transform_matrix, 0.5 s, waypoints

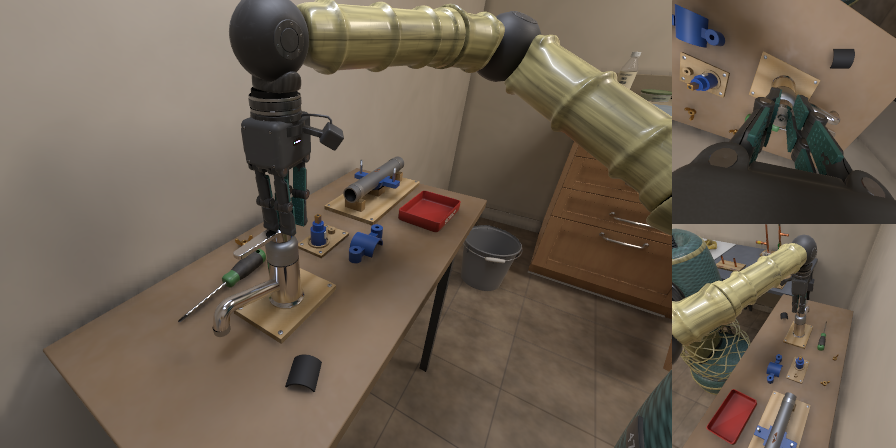R 654 -3 959, 1 -1 -100, -15 99 -1, 19. Camera 351 297 1199, 49 -70 -52, -82 -58 0
matrix: -0.988 -0.151 0.013 0.654 -0.151 0.988 -0.008 -0.003 -0.011 -0.010 -1.000 0.959; gripper: 0.019

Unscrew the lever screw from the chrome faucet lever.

matrix: -0.893 0.450 0.008 0.657 0.450 0.893 -0.008 0.003 -0.011 -0.003 -1.000 0.959
